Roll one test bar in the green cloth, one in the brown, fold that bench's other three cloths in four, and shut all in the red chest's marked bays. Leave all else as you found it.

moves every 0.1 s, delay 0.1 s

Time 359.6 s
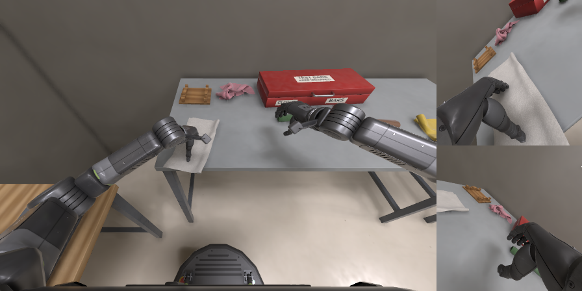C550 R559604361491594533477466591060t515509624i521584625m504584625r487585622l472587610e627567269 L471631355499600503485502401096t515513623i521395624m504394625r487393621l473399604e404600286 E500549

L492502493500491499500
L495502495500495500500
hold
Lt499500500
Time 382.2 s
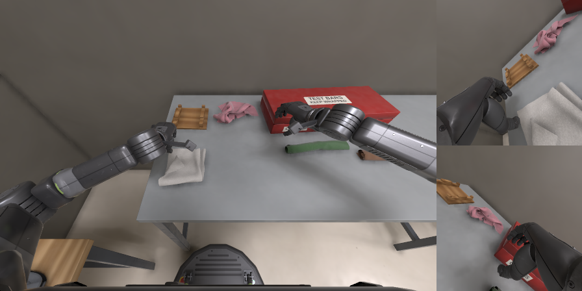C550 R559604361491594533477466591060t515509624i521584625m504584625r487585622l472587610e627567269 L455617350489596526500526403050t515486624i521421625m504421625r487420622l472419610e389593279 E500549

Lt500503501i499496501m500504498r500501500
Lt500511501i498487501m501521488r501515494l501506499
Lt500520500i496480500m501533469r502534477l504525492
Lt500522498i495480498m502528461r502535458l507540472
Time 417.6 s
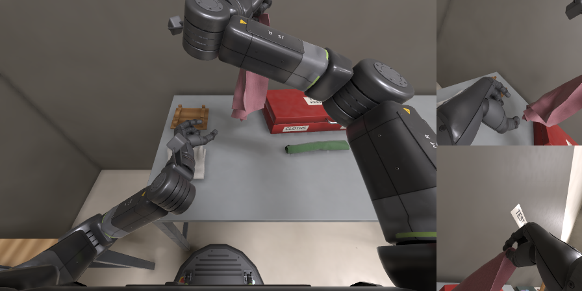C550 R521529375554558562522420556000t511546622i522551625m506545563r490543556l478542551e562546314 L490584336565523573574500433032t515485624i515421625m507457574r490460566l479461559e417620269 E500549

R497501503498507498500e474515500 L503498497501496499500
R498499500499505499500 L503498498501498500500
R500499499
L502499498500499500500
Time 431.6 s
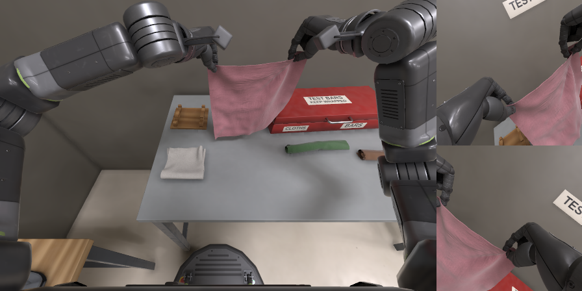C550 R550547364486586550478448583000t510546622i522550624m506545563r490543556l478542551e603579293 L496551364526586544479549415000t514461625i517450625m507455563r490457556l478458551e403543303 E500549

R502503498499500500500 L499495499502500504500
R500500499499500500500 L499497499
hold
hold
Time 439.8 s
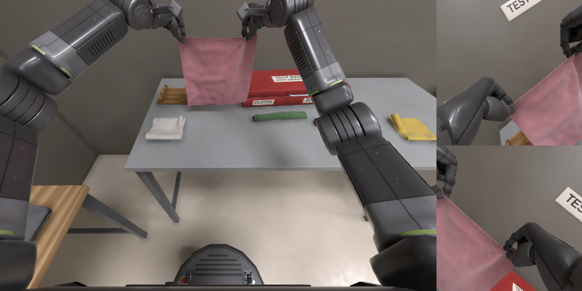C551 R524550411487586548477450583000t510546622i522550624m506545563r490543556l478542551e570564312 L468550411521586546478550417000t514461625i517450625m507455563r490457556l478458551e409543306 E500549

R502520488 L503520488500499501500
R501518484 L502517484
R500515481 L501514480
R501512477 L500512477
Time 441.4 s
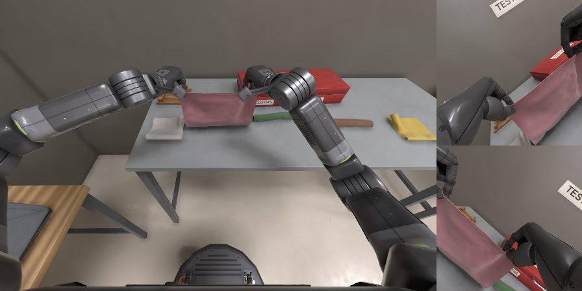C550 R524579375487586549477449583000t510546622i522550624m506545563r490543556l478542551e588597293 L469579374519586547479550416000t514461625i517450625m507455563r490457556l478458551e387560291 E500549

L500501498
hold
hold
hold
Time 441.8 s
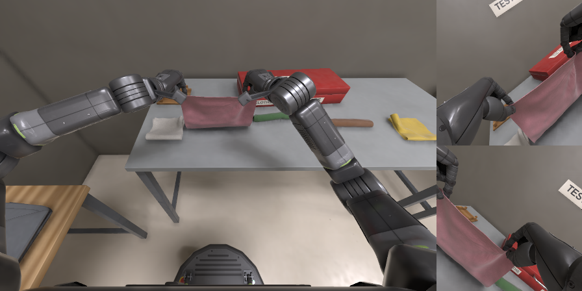C550 R524581373487586548477450583000t510546622i522550624m506545563r490543556l478542551e588598292 L469581373519586547479550416000t514461625i517450625m507455563r490457556l478458551e386560290 E500549

hold
R501499499 L501499499
hold
hold
hold
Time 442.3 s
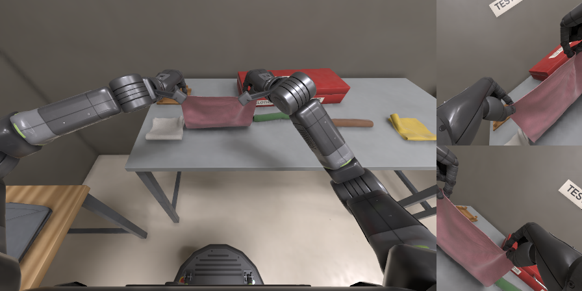C550 R524581373487586548477450583000t510546622i522550624m506545563r490543556l478542551e588598292 L469581373519586547479550416000t514461625i517450625m507455563r490457556l478458551e386560291 E500549

L501499498
R501500497 L501500497
R501503493 L501503493
R501507487 L500507488500500501500
R500512482 L500511482
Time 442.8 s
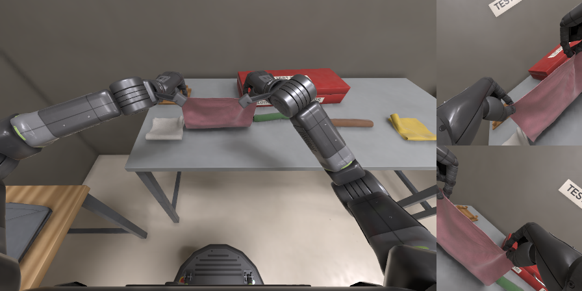C550 R525582371487587548477450583000t510546622i522550624m506545563r490543556l478542551e589599291 L470582371519586547478550416000t514461625i517450625m507455563r490457556l478458551e386561290 E500549

R500516478500499500500e510510486 L501515478
R500517477 L501517477500499501500
R501516478 L501517478
R500515480 L501515480
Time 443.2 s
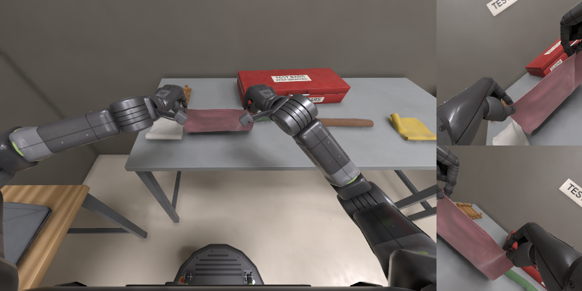C551 R525589363487586548477450583000t510546622i522550624m506545563r490543556l478542551e592603285 L470589362517587547479550416000t514461625i517450625m507455563r490457556l478458551e384564287 E500549

R500515481 L501514481
R500514482 L500514482e495505493
R501513483 L500513483
R501513487 L501513487
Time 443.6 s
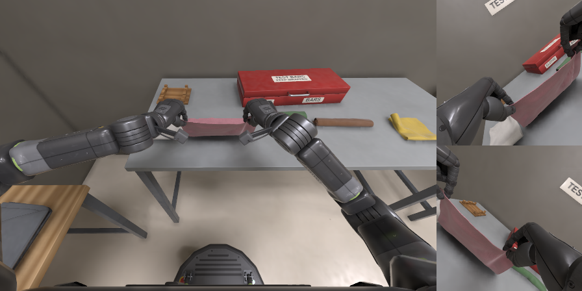C550 R525595355486586548477450583000t510546622i522550624m506545563r490543556l478542551e595607278 L470595355517587547479550416000t514461625i517450625m507455563r490457556l478458551e382568284 E500549

R500513493499500500500 L501513492
R500513501497500499500 L500513500498500501500
R500512507495500499500 L500512507495500501500
R500511511493500498500 L501511512493500502500
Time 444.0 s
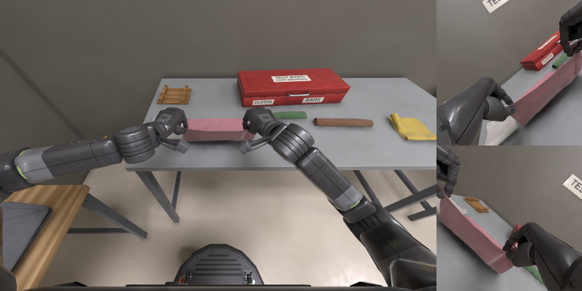C550 R525602353487588546476452585000t510546622i522550624m506545563r490543556l478542551e596610274 L470602353517588545478548415000t514461625i517450625m507455563r490457556l478458551e381571283 E500549

R500511514492500498500 L501510515492501502500
R500510518491500497500 L500510517490500503500
R500510521489500497500 L500510520489500503500
R500510524488500497500 L501510524488500503500e515488518
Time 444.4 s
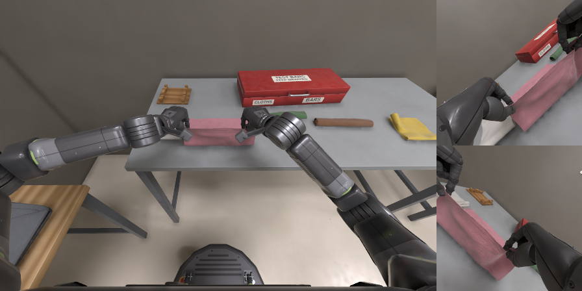C550 R525607360491594534475465590000t510546622i522550624m506545563r490543556l478542551e593608279 L470607359513594532477535409000t514461625i517450625m507455563r490457556l478458551e385569287 E500549

R500510525488500497500 L501510526487500503500
R500508525488500496500 L501508525488500503500
R500507521490500497500 L500507521490500503500
R499504515493500498500 L500503515493500502500
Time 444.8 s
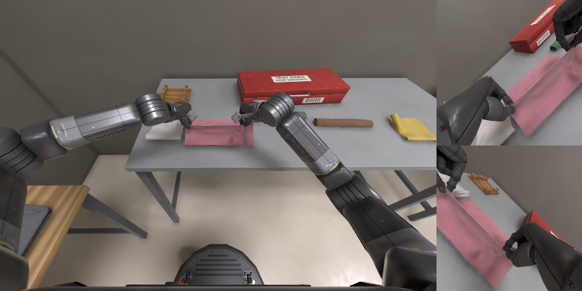C551 R525612370496599516473484595000t510546622i522550624m506545563r490543556l478542551e586602289 L470612370509599514475516405000t514460625i517450625m507455563r490457556l478458551e392565294 E500549

R500502508496501499500 L500502508496500502500
R500499503498500499500 L500500503
R501499500500500500500 L501499500500500500500
hold
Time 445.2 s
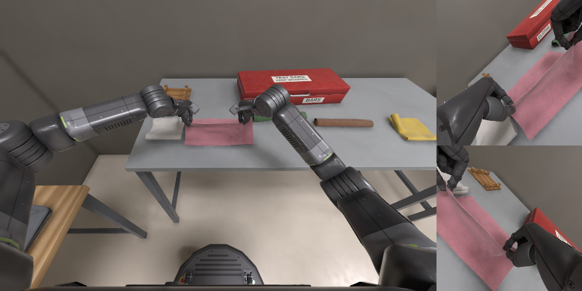C551 R524613373497600510473490596000t510546622i522550624m506545563r490543556l478542551e583599293 L470613373507599509475510404000t514460625i517450625m507455563r490457556l478458551e396564298 E500549

L500499499
hold
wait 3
R500501505499500499500 L500501505499500501500
R500503512497500499500 L499503512497500503500
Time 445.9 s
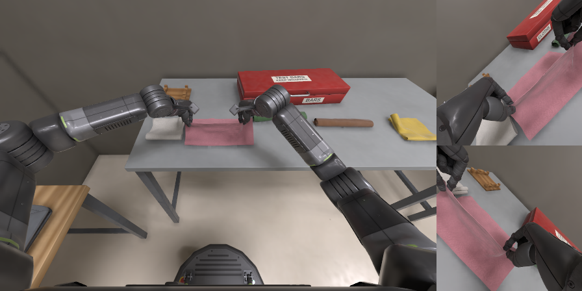C551 R525613374497599510473489596000t510546622i522550624m506545563r490543556l478542551e583600293 L470613373508599509475511404000t514460625i517450625m507455563r490457556l478458551e396564298 E500549

R499506520495500499500 L499506520495500504500
R499509526493500498500 L499509525494499505500
R499510526493500498500 L499511526494500505500
R499510523494500498500 L499510523495500504500
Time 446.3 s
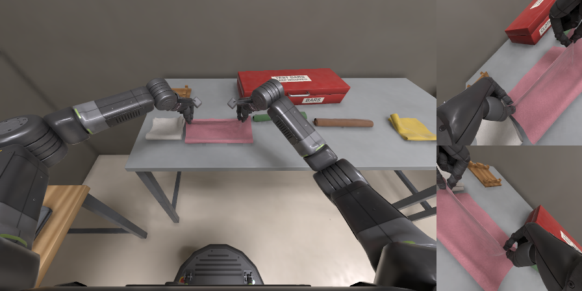C550 R524617382499600502473498596000t510546622i522550624m506545563r490543556l478542551e577595299 L469617381502600502475502403000t514460625i517450625m507455563r490457556l478458551e404564303 E500549

R500510518495500498500 L500510518495500502500
R500510514496500498500 L500511514496500501500e522501510
R500512513496500499500 L500512512496500502500
R500513512497500499500 L500512512497500502500
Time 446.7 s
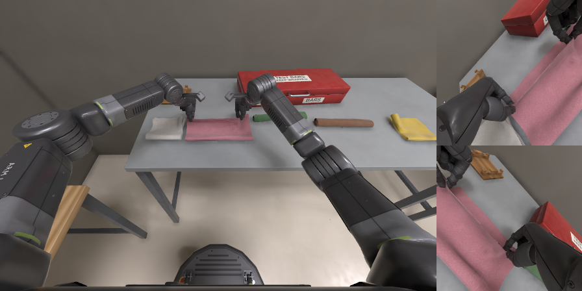C551 R524622390502600493473507596000t510546622i522550624m506545563r490543556l478542551e569589304 L469622390499600493475493404000t514460625i517450625m507455563r490457556l478458551e414564307 E500549

R501512511497500499500 L500512511497500501500
R501511508497500499500 L500511509497500501500
R501507506 L500508506
R501504503499500499500 L500505503499499501500
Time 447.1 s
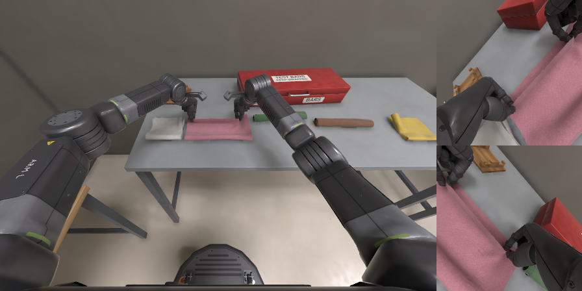C551 R524628395503599487473513595000t510546622i522550624m506545563r490543556l478542551e562585307 L469628394497599488475487404000t514460625i517450625m507455563r490457556l478458551e423566310 E500549

R501501501
L500500498500500500500
R500499498 L499499499
hold
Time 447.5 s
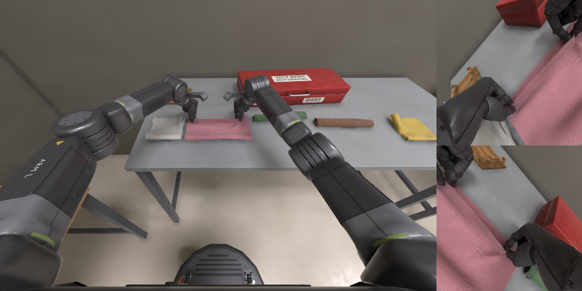C551 R524629396504599486473514595000t510546622i522550624m506545563r490543556l478542551e560583308 L469629396497599486475486404000t514460625i517450625m507455563r490457556l478458551e426567311 E500549

hold
R501499499
R501499501t508521490i500479488m500500501r500500501l501500501 L500498500t504469486i506529485m500500501r500500501
R500498503t509527485i501473483 L500498502t505464481i507534479l500500501
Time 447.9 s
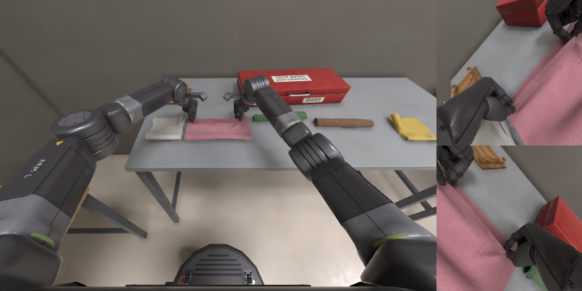C551 R524629396504599486473514595000t510546622i521550624m506545563r490543556l478542551e560583308 L469629396497599487475486404000t514460625i517450625m507455563r490457556l478458551e426567311 E500549

R501498505502500501500t508518491i500479488m500499503r500500502 L500498504501500500500t504473487i505525486m500501503r500501502l501501502
R502498506503500501500t508502500i500496498m500498507r500499504l501498505 L500499504503500500500t502487496i502510496m500501507r500501504l501501503
R504497507504500501500t507485503i497512502m500500507r500498508l501498507 L501499503505500499500t501504499i499493500m500501509r500501505l500501504
R503496507506500501500t508489503i497509502m500500506r500499505 L501498503506500499500t501501500i499496500r500501504l501502506
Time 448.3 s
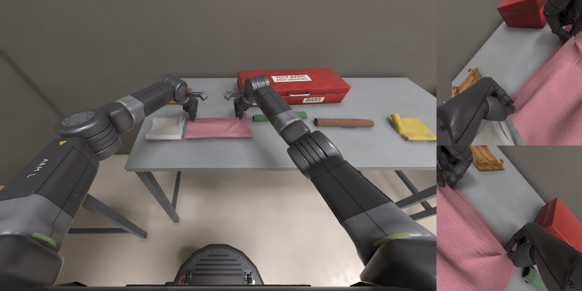C551 R524629399503599489473511596000t507546621i518549624m506543568r490542560l479540554e558582308 L469629398497599489475489404000t515460625i518449625m507457569r490458559l478459554e427567311 E500549

R502496506506500501500t510483503i496515502m500500505r500501503l500499504 L501497503506500499500t501507500i498490500m499500504
R499497506506500502500t503494501i498505501r500500502 L503497504506500498500t500504500i498494500r500500502
R498497506506500502500t500493500i499507500 L502498505506500498500t500508500i499492500m500500501r500500502
R498498504507500502500t499499500i500501500 L502498505506500498500t500502500i500498500r500500502l500500501
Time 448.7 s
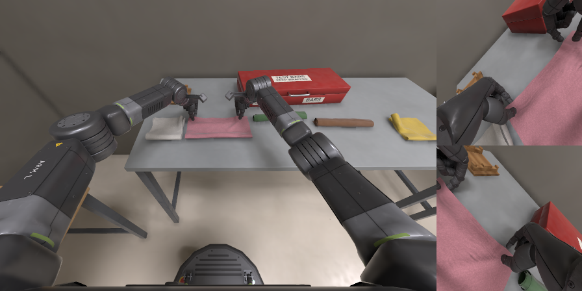C551 R524628403501600498473502596008t516531625i515563626m506544574r490541565l479539560e559583308 L470629400499600498475498403002t515466624i516440625m506457574r490459563l479461559e425568310 E500549

R498498504507500502500t499494500i500506500r500499501 L501497505506500498500t500506500i499494500
R499498504506500502500t499499500i500502500 L501497505506500498500t500502500i500498500r500501501
R500497504505500501500t500494500i500507500 L501497504506500499500t500507500i500493500r500501501
R500498504505500501500t500499500i500501500 L501498504505500499500t500502500i500498500
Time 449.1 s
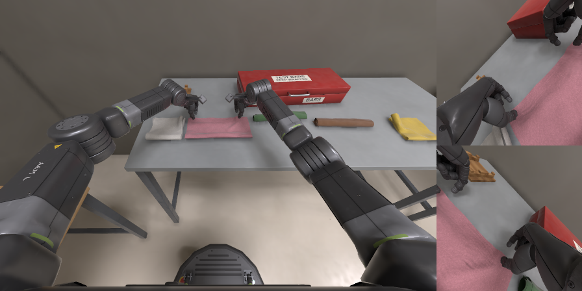C551 R523628406498600507473493596014t515527624i515567626m506544574r490540566l479539560e561586307 L470628404502600507475507403010t515471624i515436625m506457574r490459565l479461560e424569310 E500549

R500497504505500502500t500494500i500506500 L501497504505500499500t500507500i499493500
R500497504505500502500t500498500i500501500 L501497504505500499500t500502500i499498500
R500497503505500501500t500493500i500506500 L500497503504500499500t500507500i500493500
R500496502504500501500t500489500i500510500 L500496502504500499500t500511500i500490500
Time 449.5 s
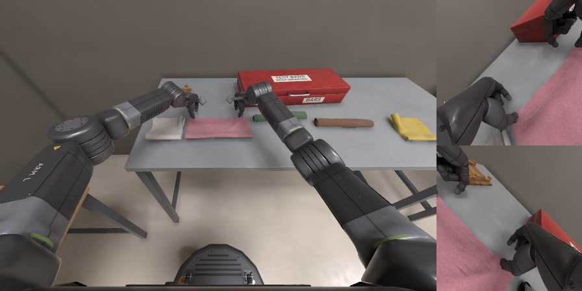C551 R523627408496599514473485595021t515522624i515571626m506544574r490540566l479539560e562587306 L470627406503599514475514404018t515476624i515430625m506457574r490460566l479461560e423570309 E500549

R500492501504500501500t500488500i500512500 L500492501504500499500t500514500i500487500
R500487501504500501500 L500487501504500499500
R501482501504500501500 L500482501504500499500i500495500e494492499
R501478501504500501500 L500479500504500499500e494490500
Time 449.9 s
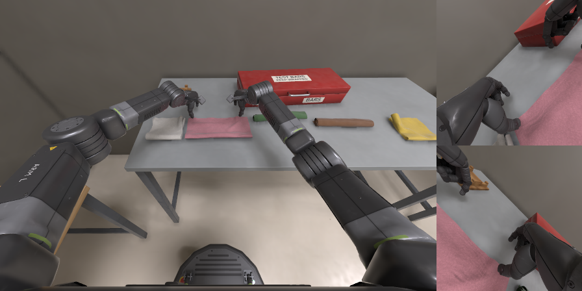C551 R523623410495598520474479594039t515510624i515583626m506544574r490540566l479539560e563588305 L470624408505598520475520405038t515490625i515417625m506457574r490460566l479461560e421570309 E500549

R501481500 L500481500503500499500
R500486499502500501500 L500485499502500499500
R500493499 L500492499
R500497499500500500500
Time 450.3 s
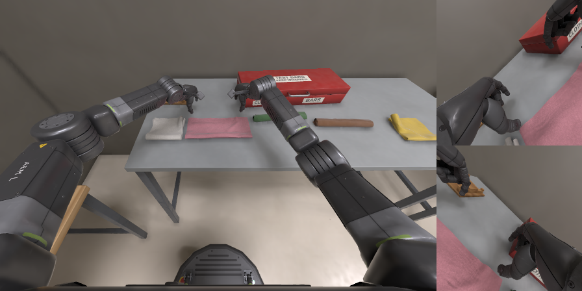C551 R523617410493597524474475593040t515509624i515584626m506544574r490540566l479539560e565587305 L470617408506597524476524406040t515491624i515416625m506457574r490460566l479461560e418567309 E500549

hold
hold
R501498497 L501498497500501501500t500502500i500498500
R502497496 L502498496500503501500
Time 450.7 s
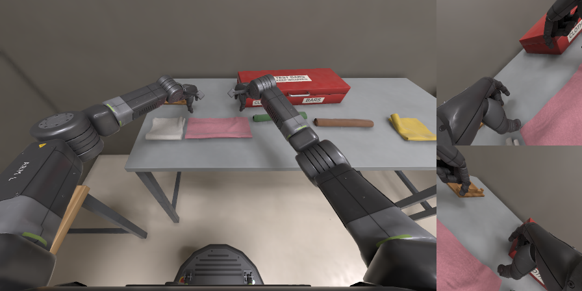C551 R523616410493597523474476593040t515509624i515584626m506544574r490540566l479539560e565587305 L470617408506597523476524406040t515491624i515416625m506457574r490460566l479461560e418567308 E500549

R503496494e508501499 L503498494499506501500t500505500i500495500
R505495492e511502498 L505499491499508502500t500503500i500497500
R507494491501500500500 L506499489499510503500t500506500i500494500
R507493489501499500500 L507498487498512503500t500503500i500497500
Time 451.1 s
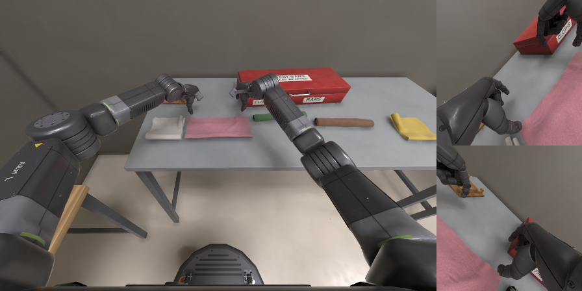C551 R525614408493597524474475593040t515509624i515584626m506544574r490540566l479539560e568588305 L472616405505597522466522409046t515495625i515411625m506457574r490460566l479461560e417566308 E500549

R508492486501499501500 L508498486498514504500t500506500i500495500
R509492485501499501500 L509498484498516504500t500504500
R510492484501499500500 L510499484499517504500t500506500i500494500
R510492483501499500500 L510499484499517505500t500503500i500497500
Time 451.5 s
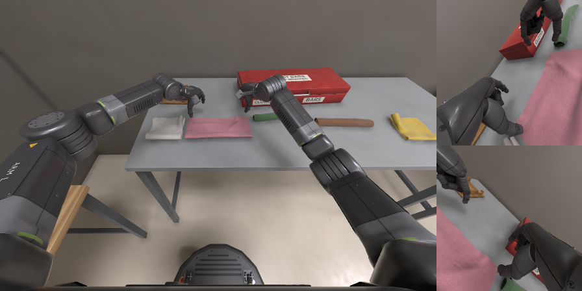C551 R528612403493596526473473592040t515509624i515584626m506544574r490540566l479539560e575591302 L475616400504598518446517418056t515501625i515405625m506457574r490460566l479461560e415565308 E500549

R511492481501499501500 L510499483499518505500t500505500i500495500e501498501
R511493480501499501500 L510498484499518505500
R511494479501499500500 L509499485500518505500t500505499i500496499
R510495479501498500500 L510499485500518505500
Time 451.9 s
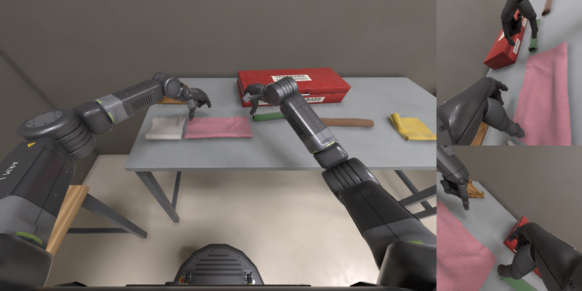C551 R533609395492596527472471592040t515509624i515584626m506544574r490540566l479539560e582594297 L480616393501599516425511435065t515507624i515399625m506457574r490460566l479461560e415565308 E500549

R510496479502498501500 L509499487500517504500t500504499i500496499
R511497478502498501500 L509499489501516503500
R512498475502498501500 L508501490501516503500
R512499471503498501500 L508502491501516503500
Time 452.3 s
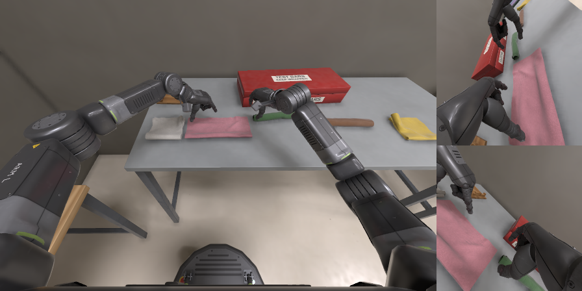C551 R538607386490595530470468590040t515509624i515584626m506544574r490540566l479539560e591598290 L484616388499598518410507457071t515511623i515395624m506457574r490460566l479461560e416566308 E500549

R514500465504497501500 L509505491501517503500
R515499460504496502500 L510508491501518503500
R515499457504496502500 L508510492502517503500
R513500458505496502500 L507510493502515502500
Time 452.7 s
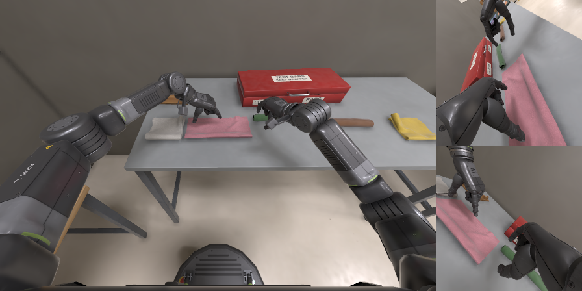C551 R544607368486592536466461586040t515509624i515584626m506544574r490540566l479539560e605602273 L488620385500598520401503484071t515512623i515395624m506457574r490460566l479461560e422569309 E500549

R509500459505496503500 L505511495501512502500
R506500461505496503500t500497500i500503500 L503511497501508501500
R503502463505496502500t500495500i500505500e522493463 L501511498
R501504465505496502500t500497500i500503500 L499511498500501500500
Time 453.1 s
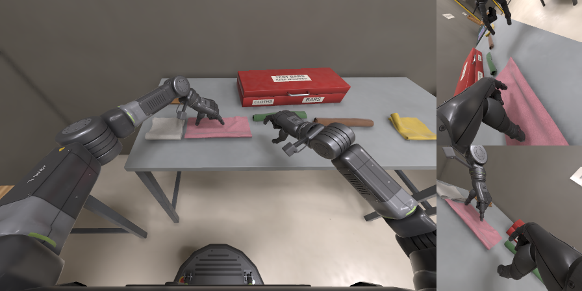C551 R547608353481589542463454581042t515508624i515586626m506544574r490540566l479539560e614602260 L490625384501598521400501497071t515512623i515395624m506457574r490460566l479461560e426571310 E500549

R500505465505496503500t500494500i500506500 L498511499
R500507468504496502500t500496500i500504500 L499511499
R499506475503497502500t500492500i500508500 L500508500
R499505483502498501500t500492500i500508500 L499506500
